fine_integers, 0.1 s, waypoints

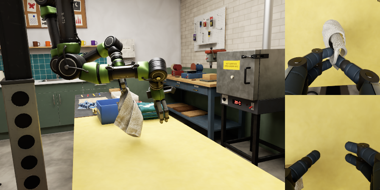R 423 -340 959, 15 -3 -99, -29 -96 -1, 42, tips 0 -30 145, 12 29 146, -12 29 147. L 340 -136 1078, 18 -3 -98, -39 -92 -4, 0, tips 0 8 146, 12 -7 147, -12 -6 147. Base. Camera -110 -1109 1227, 49 86 -17, 86 -50 -4
42309,-33956,95902,30864,-4611,2398,4194,0,-2996,14548,1152,2923,14623,-1152,2892,14666,33961,-13579,107768,-30617,6329,-2850,0,0,782,14602,1151,-711,14740,-1152,-640,14707,0,0,0

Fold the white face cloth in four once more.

42587,-34806,96038,30792,-5541,2288,4183,0,-3024,14552,1152,2891,14593,-1151,2921,14673,33880,-15348,111626,-29909,8494,-3402,0,0,-2017,12875,1152,1514,13527,-1152,1682,13504,-28,-46,-2
